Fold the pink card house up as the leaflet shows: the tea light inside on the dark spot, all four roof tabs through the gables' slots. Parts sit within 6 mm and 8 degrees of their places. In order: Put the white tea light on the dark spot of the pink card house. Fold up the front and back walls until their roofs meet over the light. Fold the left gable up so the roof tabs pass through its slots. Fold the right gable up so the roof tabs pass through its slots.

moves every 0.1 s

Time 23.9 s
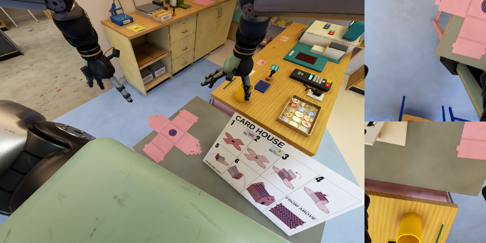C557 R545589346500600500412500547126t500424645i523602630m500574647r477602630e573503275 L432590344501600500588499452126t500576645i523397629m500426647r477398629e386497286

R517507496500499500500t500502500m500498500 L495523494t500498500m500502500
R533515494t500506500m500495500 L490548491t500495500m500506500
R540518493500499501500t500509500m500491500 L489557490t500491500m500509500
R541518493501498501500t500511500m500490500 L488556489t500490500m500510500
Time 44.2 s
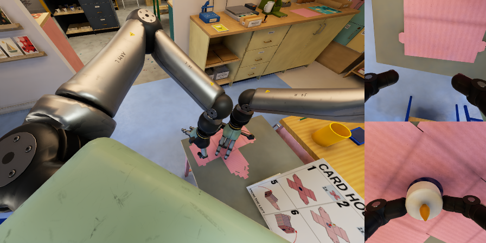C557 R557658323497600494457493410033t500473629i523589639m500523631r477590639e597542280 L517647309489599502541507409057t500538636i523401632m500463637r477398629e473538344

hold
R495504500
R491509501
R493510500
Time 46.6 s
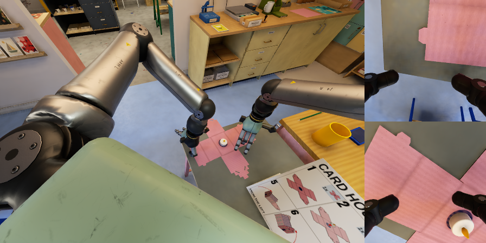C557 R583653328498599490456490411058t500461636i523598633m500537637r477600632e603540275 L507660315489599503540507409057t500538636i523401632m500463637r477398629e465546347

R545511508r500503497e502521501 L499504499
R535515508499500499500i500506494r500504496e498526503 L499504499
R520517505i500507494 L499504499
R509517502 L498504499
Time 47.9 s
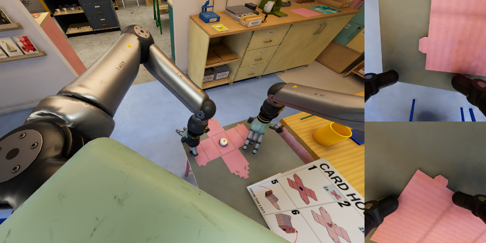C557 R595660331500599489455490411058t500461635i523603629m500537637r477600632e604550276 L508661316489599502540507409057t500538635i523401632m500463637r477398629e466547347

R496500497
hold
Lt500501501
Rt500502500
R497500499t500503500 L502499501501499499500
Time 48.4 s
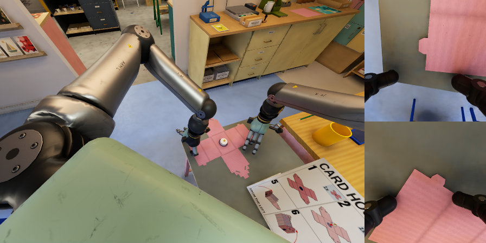C557 R595660331500599489455490411060t500459636i523603629m500537637r477600632e604550276 L509661316489599502539507408057t500538636i523401632m500463637r477398629e466547347

R498494499 L501493500e500492500
R498489499 L501488499
R499494499t500504499 L500494498502499498500
R500503499t500504499 L498504498502500495500
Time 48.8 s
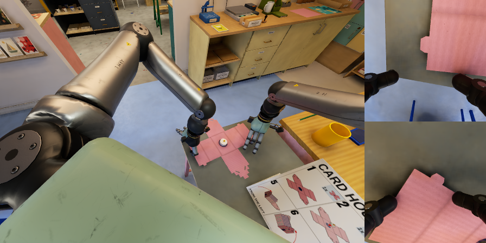C557 R595659331500599488455489411060t500460636i523603629m500537637r477600632e604549275 L508660316491600504540507409058t500539636i523401632m500463637r477398629e465546347

R502507500t500504499 L496507497502500494500
R503505501t500504499 L494506498502499495500t500500499
R502502500t500501500
Rt500499500 L499500499501500499500
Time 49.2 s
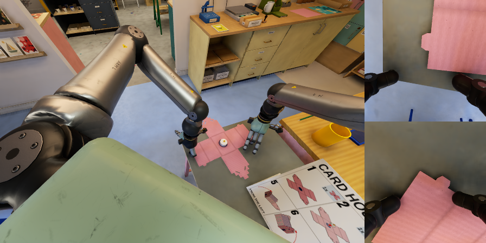C557 R596661331500599488456489411056t500463635i523603629m500537637r477600632e603551276 L507662316497600506541507409058t500539635i523401632m500463637r477398629e461548347

R497500497 L503500500
R495500496t500498500 L505500501
R496500497
L502499500t500500501
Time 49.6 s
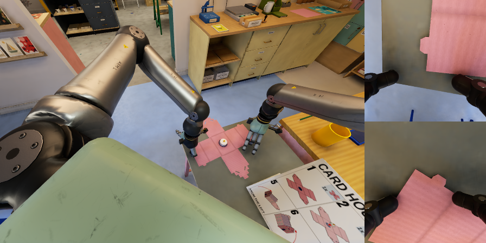C557 R595661331500599488455490411059t500460635i523603629m500537637r477600632e604550276 L508662316497600506540507409057t500538635i523401632m500463637r477398629e462548347

hold
hold
R498494498500500499500 L501493500501499499500
R497486498501500498500t500501501 L501485500502499497500
R495476497 L503476501
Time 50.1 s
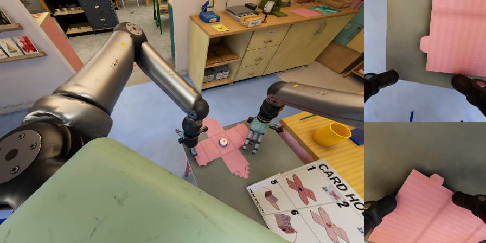C557 R594657330502599489455491411060t500459636i523603629m500537637r477600632e604548275 L508658316499600507541507409057t500538636i523401632m500463637r477398629e460546347

R493468496500499499500t500503500 L506468502
R489467495 L510467503500500500500
R487469494500500500500t500504499 L513468506
R485472494500500499500t500504499 L517470507499499501500t500501500
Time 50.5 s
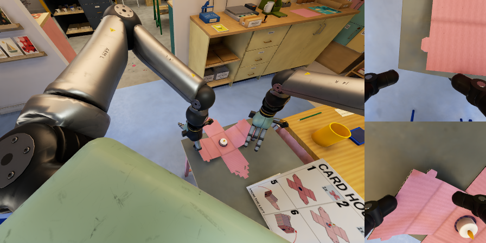C557 R590644329503599490455492411060t500460636i523603629m500537637r477600632e607540273 L513645318499600507540507409057t500538636i523401632m500463637r477398629e459537347

R483475494500500498500t500504499 L518473508499499502500
R480478492501500497500t500504499 L520476509499500503500
R480482491502499496500 L520480508499500505500e520484493
R483490492503499494500 L517487506497499507500e525484491
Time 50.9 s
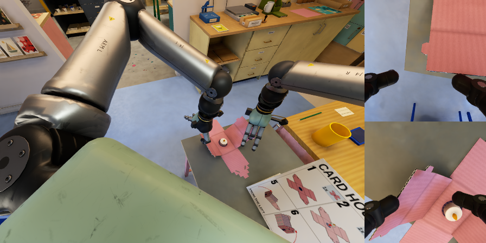C557 R582635326509599493455497411057t500462635i523603629m500537637r477600632e606533272 L521635322493600505540507409057t500539636i523401632m500463637r477398629e465529344

R489499494503500492500 L511495504497499508500e525491492
R495506497 L506504502498500505500
R498511499 L501510501
R501515500 L497515500501499500500
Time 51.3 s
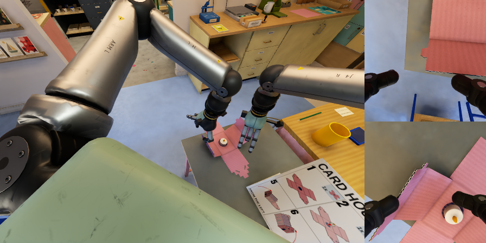C557 R581637326515599495454502411057t500462635i523603629m500537637r477600632e604533273 L523637323487599501539506408057t500538635i523401632m500463637r477398629e471528343

R503516501498499502500 L496516498502499498500
R504514500497499505500 L496514497503500495500
R503509500498500507500 L496510497503500493500
R502504499499500505500t500501501 L497505498
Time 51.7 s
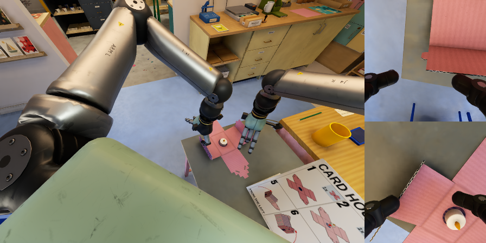C557 R582643326508599492455496411057t500463635i523603629m500537637r477600632e605537273 L521643322494600505540507409057t500539636i523401632m500463637r477398629e468532344

hold
Rt500500501 L500500499501500500500
hold
hold
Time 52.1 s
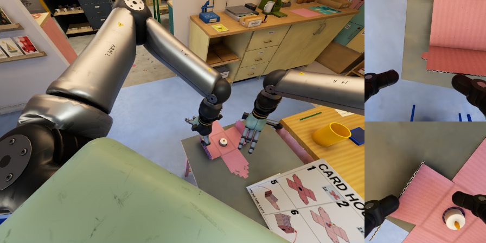C557 R582643326507599492455496411058t500462636i523603629m500537637r477600632e606538273 L521643322495600505540507409057t500539636i523401632m500463637r477398629e468532344

R492490498497500505500 L507492502501499494500
R484481495495500510500 L515485506501499489500t500501501
R476478491496501509500 L522485510495499488500
R469480487497502507500t500500499e497487499 L528489513488499489500
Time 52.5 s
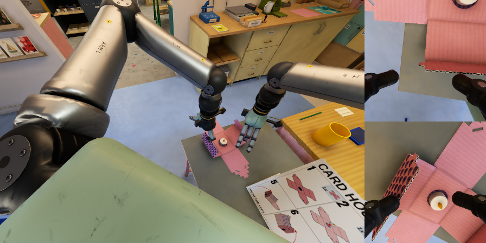C557 R576636324497599487455487411057t500462636i523603629m500537637r477600632e607536272 L527638325507600503542500409058t500539636i523401632m500463637r477398629e461531345

R466485486497505506500e495486500 L531493514485499489500
R467490487497508505500 L531498514485499490500
R469495488497511504500 L529502512486499491500
R473498490498512503500 L525503510487500493500
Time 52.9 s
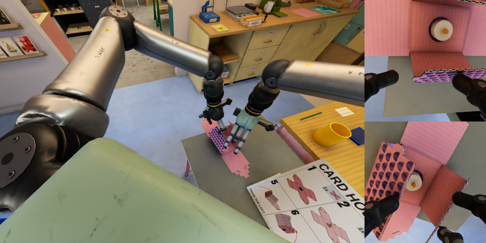C557 R560631318487598484445480419058t500462635i523603629m500537637r477600632e606532271 L542637331522595479541471413058t500539636i523401632m500463637r477398629e457538347

R478499492499510502500 L520503507490500495500t500500499
R485499494499507501500 L514502504494500496500t500499499
R492499496499504501500 L506501501
Rt500499500 L501500500
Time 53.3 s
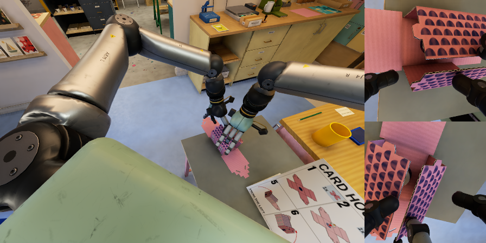C557 R554631316484597484438478425058t500462635i523603629m500537637r477600632e606535272 L547638333526592471539463416058t500539636i523401632m500463637r477398629e458542347

hold
L500499499500499500500
hold
Rt500500501
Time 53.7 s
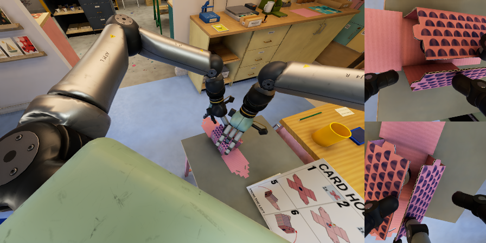C557 R554631316484597484438477425058t500461635i523603629m500537637r477600632e606535272 L548638333527592471540462416057t500539635i523401632m500463637r477398629e458542347

R499500499 L499500498
R492502495501502499500 L494499496499500499500
R484504491502505498500 L489498494
R479506489502506497500 L485498492499500498500
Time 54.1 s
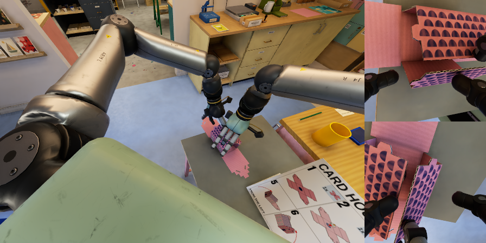C557 R550633314485598486434480428059t500461636i523603629m500537637r477600632e606536272 L544638332528591470539461417057t500538635i523401632m500463637r477398629e455542347

R480508490501505497500 L485499492498500498500
R487506493501503499500 L490500494
Lt500500501
hold
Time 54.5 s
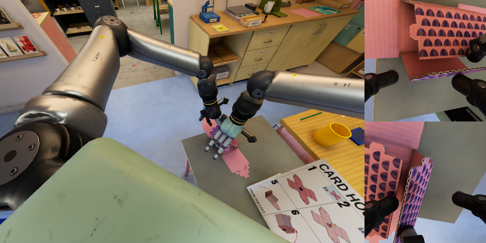C557 R546635312487598488431482430058t500461636i523603629m500537637r477600632e606538273 L541638330529590469539459417057t500539636i523401632m500463637r477398629e450543348

hold
L500499499
hold
L499499499
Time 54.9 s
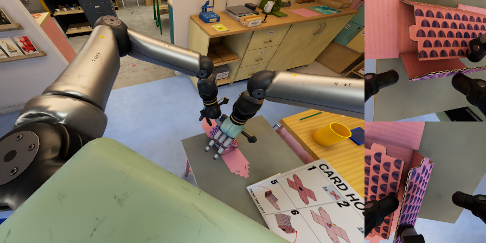C557 R546635312486598488431482430058t500461636i523603629m500537637r477600632e605538273 L541638330529590469539459417058t500539636i523401632m500463637r477398629e450543348

Rt500501499 L499499499
Lt500499499
hold
hold
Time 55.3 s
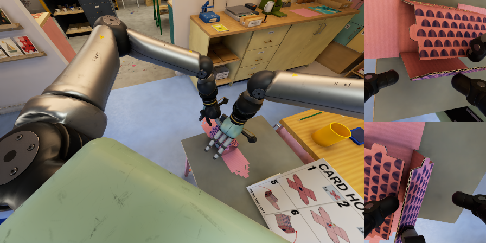C557 R546635312486598488431482430057t500462635i523603629m500537637r477600632e605538273 L541638330529590469539459417057t500538636i523401632m500463637r477398629e449543348

hold
R509496503501504498500 L506500502500500499500
R519494507502508496500 L512501505499500498500
R524497510503510496500t500499501 L515502505
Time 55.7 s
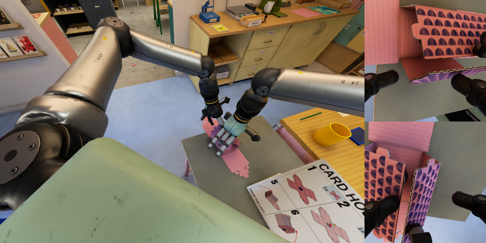C557 R551634315489599491425486435057t500462635i523603629m500537637r477600632e607537272 L544638332531590468538458418057t500538635i523401632m500463637r477398629e451544348

R524503510503511496500 L516502506498500499500t500501500
R520508508503513495500e503502498 L513502504498500498500
R512512504503514495500e500505501 L507501502499500498500
R505512501503512495500 L503500501499500498500
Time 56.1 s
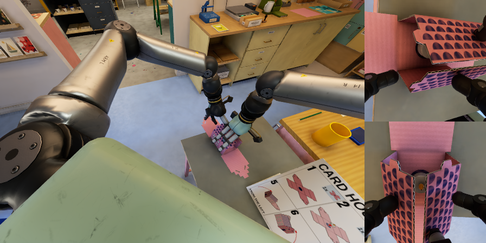C557 R558638318495600497413494451059t500461636i523603629m500537637r477600632e608538271 L549639334532588466537455419057t500538635i523401632m500463637r477398629e455545348

R501510499503509496500 L501499500499500498500
R499507498503506496500 L500499500499500499500
R498503498502504497500 L499499500
R498501498501502498500 L495497501t500500501
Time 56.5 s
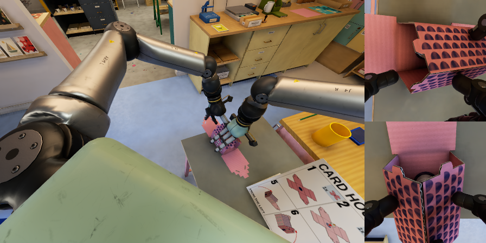C557 R558640318500600500409500458059t500461636i523603629m500537637r477600632e608540272 L549639334533587464536453419058t500539635i523401632m500463637r477398629e455546348

L490494505500499500500
Rt500501500 L484494519500497501500
L481497532500494502500
L483501532500488504500e492495500
